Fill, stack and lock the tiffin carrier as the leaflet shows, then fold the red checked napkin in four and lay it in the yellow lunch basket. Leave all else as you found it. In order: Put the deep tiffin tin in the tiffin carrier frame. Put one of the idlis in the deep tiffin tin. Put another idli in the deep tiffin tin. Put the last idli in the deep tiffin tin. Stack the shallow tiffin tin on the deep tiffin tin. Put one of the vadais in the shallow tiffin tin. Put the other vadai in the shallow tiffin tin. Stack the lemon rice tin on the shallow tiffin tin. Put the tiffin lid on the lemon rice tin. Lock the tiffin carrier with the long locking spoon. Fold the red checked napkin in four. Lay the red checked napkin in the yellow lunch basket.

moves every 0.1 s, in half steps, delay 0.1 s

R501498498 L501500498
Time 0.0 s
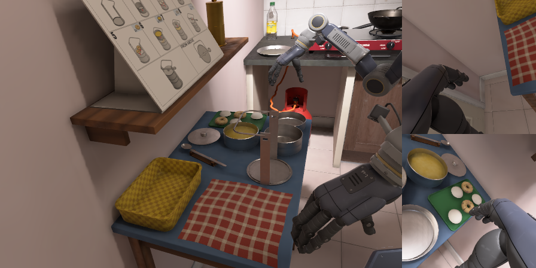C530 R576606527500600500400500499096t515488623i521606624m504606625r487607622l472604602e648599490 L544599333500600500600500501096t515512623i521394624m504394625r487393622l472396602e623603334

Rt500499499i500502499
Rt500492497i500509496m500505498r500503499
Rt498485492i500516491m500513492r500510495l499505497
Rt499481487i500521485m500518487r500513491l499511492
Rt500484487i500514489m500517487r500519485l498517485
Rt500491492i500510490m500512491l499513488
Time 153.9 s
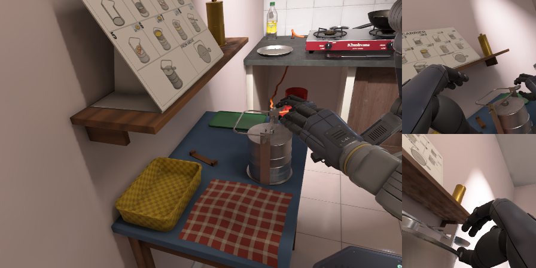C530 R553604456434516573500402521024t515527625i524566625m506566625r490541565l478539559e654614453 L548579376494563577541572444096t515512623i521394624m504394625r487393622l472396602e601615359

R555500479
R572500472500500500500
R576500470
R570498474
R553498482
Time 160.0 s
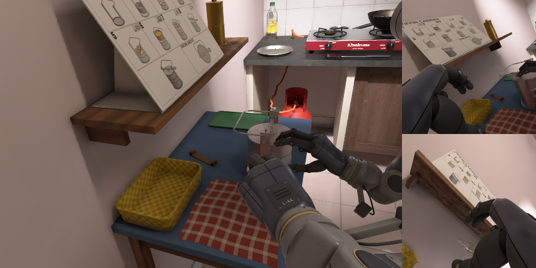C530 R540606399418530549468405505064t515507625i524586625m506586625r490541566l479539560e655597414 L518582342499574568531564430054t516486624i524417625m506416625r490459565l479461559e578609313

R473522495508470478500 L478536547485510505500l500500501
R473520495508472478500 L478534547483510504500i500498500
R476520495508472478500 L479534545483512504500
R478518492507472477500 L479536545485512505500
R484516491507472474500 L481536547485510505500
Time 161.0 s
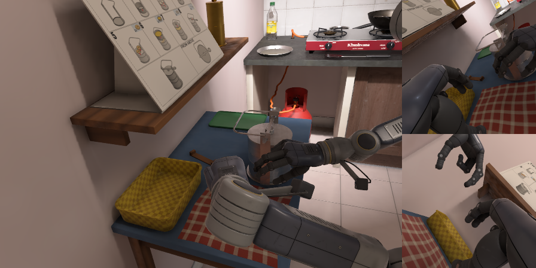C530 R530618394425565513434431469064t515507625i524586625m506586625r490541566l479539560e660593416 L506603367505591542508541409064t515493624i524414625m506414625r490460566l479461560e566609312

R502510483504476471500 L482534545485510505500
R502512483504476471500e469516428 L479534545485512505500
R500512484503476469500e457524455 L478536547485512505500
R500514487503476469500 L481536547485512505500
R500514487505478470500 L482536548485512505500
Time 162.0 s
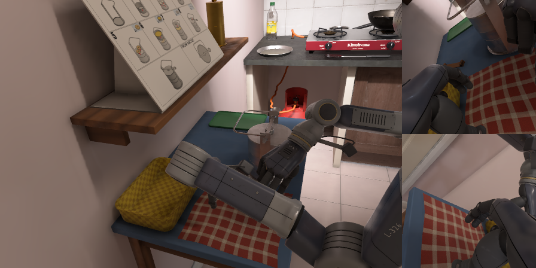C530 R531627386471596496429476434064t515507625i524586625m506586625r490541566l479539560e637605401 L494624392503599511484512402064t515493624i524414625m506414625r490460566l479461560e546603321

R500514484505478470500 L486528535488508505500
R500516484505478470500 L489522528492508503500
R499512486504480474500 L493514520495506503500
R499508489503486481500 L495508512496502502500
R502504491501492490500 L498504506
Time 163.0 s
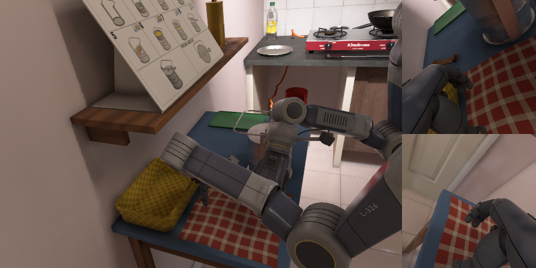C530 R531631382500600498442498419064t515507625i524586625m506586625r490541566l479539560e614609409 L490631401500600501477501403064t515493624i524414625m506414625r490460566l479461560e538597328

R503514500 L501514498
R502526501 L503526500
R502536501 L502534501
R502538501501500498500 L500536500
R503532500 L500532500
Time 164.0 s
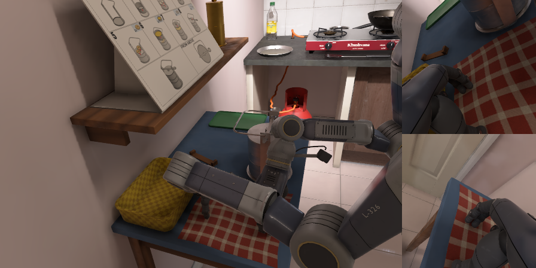C530 R531643382501600498442499419064t515507625i524586625m506586625r490541566l479539560e617609408 L490643401500600501476501403064t515493624i524414625m506414625r490460566l479461560e539598328

Rt500508500i500491500m500492500 Lt500491500i500508500m500508500
Rt500512500i500487500m500488500 Lt500487500i500512500m500512500
Rt500512500i500488500m500488500 Li500512500m500512500
Rt500511500i500488500m500488500 Lt500488500i500512500m500512500
Rt500510500i500488500m500488500 Lt500490500i500512500m500512500
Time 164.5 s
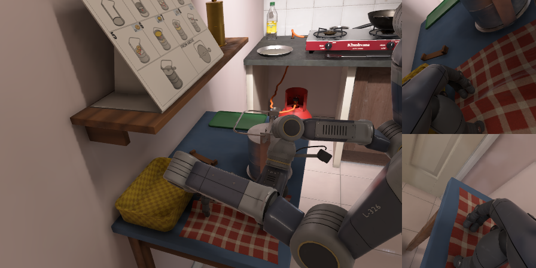C530 R531643382501600499442500419044t515515625i524573625m506574625r490541566l479539560e617609408 L490643401500600501476501403044t515484624i524426626m506426625r490460566l479461560e539598328

Rt500511500i500488500m500488500 Lt500490500i500513500m500512500
Rt500512500m500489500 Lt500489500i500511500m500511500
Rt501513500i500495500m500495500 Lt500488500i500506500m500505500
R501506498t501514499i500497500m500496500 Lt500487500i500503500m500504500
Rt502518495i498491498m499491497r500500499l500500499 Lt501490497i499506498m500505498r500500499
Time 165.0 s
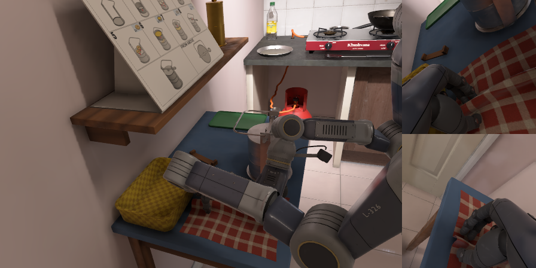C530 R531643382501600499442500419017t514528625i524559625m506559626r490541566l479539560e617609408 L490643401500600501476501403016t515473625i524442626m506441625r490460566l479461560e539598328

Rt504531486i497482493m499482492r500500497l500500497 Lt503475490i497516494m500514494r500500497l500500498
Rt505533483i496480492m499481490l501500497 Lt504466482i496522491m499519490l501500497
Rt503525488i497485494m499487493r500500497 Lt503475488i497515494m499514494r500500497
Rt502522490i495488495m499489494r500500497l501501497 Lt503477490i498513495m499510496r500500497l501499497
Rt502514494i495492497m501491496 Lt503480492i499512495m500507497r500500497
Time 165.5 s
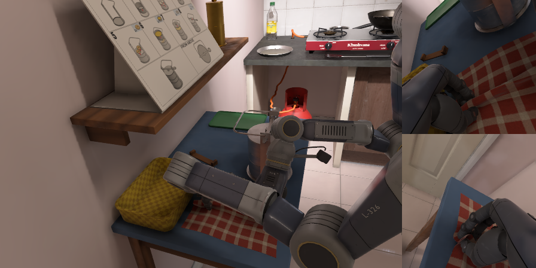C530 R531643382501600498442499419000t515542621i525551624m504551623r490541562l479539556e617609408 L490643401501600501476501403000t515462622i520449624m505452622r490460563l479461557e539598328

Rt502508497i498493498m501493498r500500497l500500498 Lt502486495i500510497m500505498r500500497l500500498
Rt500505499i499494499m498495499r500500497l500500498 Lt501490497i500508498m499503499r500500497l500500498
Rt500509498i498493498m499494498l500500498 Lt501487496i499509497m499505498l500500498
R503504500500500500500t501514495i497491497m499492496r499501498l500501498 Lt501483494i498509496m500506497r500499497l500499498
Rt501516494i497490496 Ll500499498
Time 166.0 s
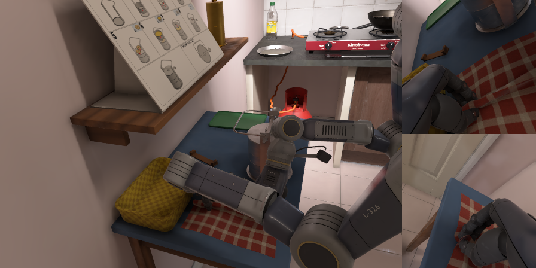C530 R531643382501600498442499419000t516539623i524551625m506550625r491541558l479540553e617609408 L490643401501600502476502403000t516464623i523451625m506452623r490460559l479460553e539598328

Rm499491495l500501499 Li498509496
Rr500501499l500501499 Lm499506497r499499499l500499499
hold
Rr500501499 Lt501482494r500498499
R503500500r500501499 L503498500500500503500
R503488500502498501500 L504486501500502506500m499507497
R501466498502496504500 L506466502502504513500i497510496
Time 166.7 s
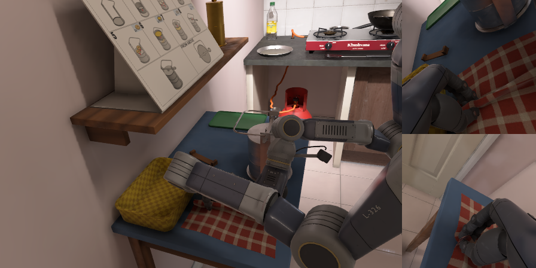C530 R531643382501600498442499419000t515539623i523551625m506550625r490542556l478541551e618609408 L490643401499600502476502403000t516463624i524450625m507452624r490457556l478458551e539598328

R500438497505492507500 L510438504506506521500t501482493
R501420498506488508500 L512420505507510525500i496511496m498508496
R503410503506484508500 L512414505511514528500t501481493
R510416516506482508500 L514420515512516526500
R521438540508484507500 L524438537513516522500
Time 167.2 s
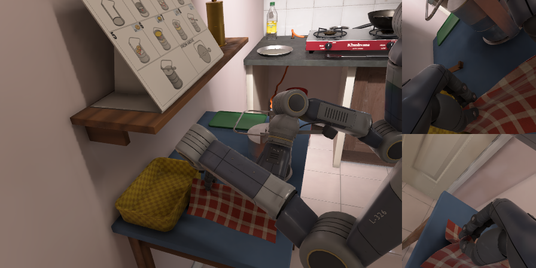C530 R531624383494600502451499413000t515539623i523551625m506550625r490543556l478541551e612609410 L492624403479597510467502406000t515463624i524451625m505453624r490457556l478458551e542600326

R526460552507488504500 L529458552510512516500
R523482544504492501500 L525480545506508508500
R515494529501496498500 L516494530
R508500512
hold
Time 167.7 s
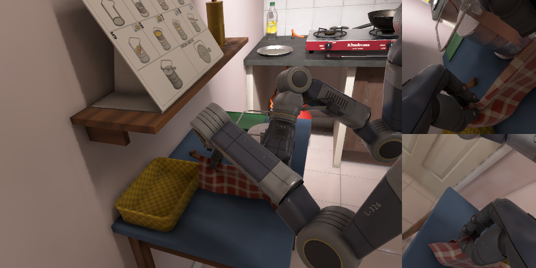C530 R536616394491599505459501409000t515539623i523551625m506550625r490543556l478541551e609609411 L497617414471594518459505409000t515464624i524452625m505453624r490457556l478458551e542600328

hold
hold
hold
hold
hold
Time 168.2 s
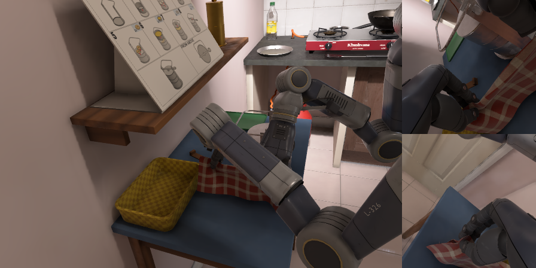C530 R536617394491599506459502409000t515539623i523551625m506550625r490543556l478541551e609609411 L497617414471594518459505409000t515464624i524452625m505453624r490457556l478458551e542600328

hold
hold
hold
hold
hold
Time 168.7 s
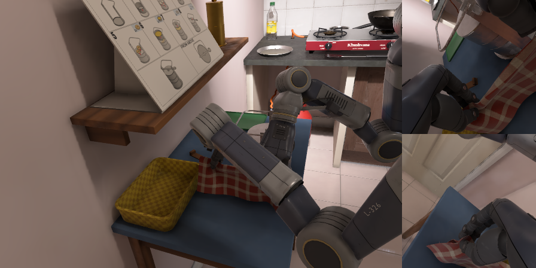C530 R536617394491599506459502409000t515539623i523551625m506550625r490543556l478541551e609609411 L497617414471594518459505409000t515464624i524452625m505453624r490457556l478458551e542600328

hold
hold
hold
hold
hold
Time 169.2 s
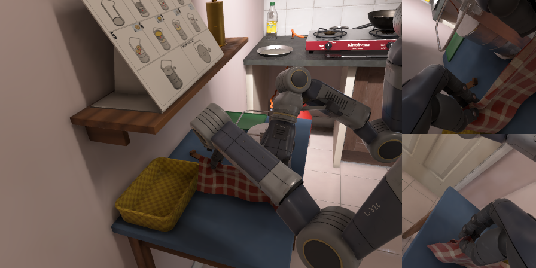C530 R536617394491599506459502409000t515539623i523551625m506550625r490543556l478541551e609609411 L497617414471594518459505409000t515464624i524452625m505453624r490457556l478458551e542600328

hold
R498510493504500498500 L500508494501502496500
R495522485507500495500 L493520486503502487500
R488534471509500489500 L484534470504500480500
R481542455512502486500 L477542456508500475500
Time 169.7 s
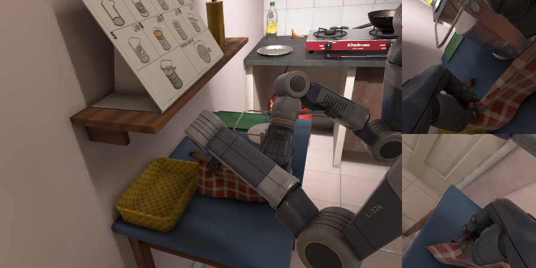C530 R535620392494599509459506409000t515539623i523551625m506550625r490543556l478541551e609609411 L496620412477595520459509409000t515464624i524452625m505453624r490457556l478458551e542600328

R471538438513504488500 L470538440510500477500
R468530427512506489500 L465528427510498479500
R468530424511508491500 L465528425507496482500
R468534427508512491500 L468532427506492484500
R471536435505514494500 L471536435506490487500
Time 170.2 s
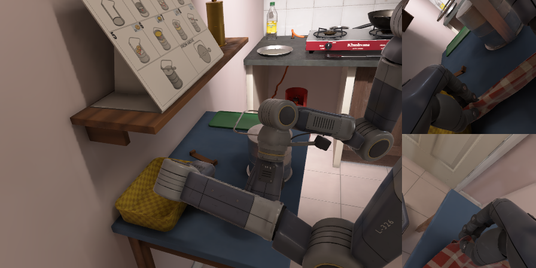C530 R527630374507598520456521413000t515539623i523551625m506550625r490543556l478541551e598607412 L487630394496596527464524410000t515464624i524452625m505453624r490457556l478458551e542601322

R475538444501514496500 L475538444506488490500
R479540450500514497500 L479538450507488492500
R481538457500514497500 L483538456507490495500
R486530467498512499500 L486530467505492497500
R491520479 L491520477504494498500
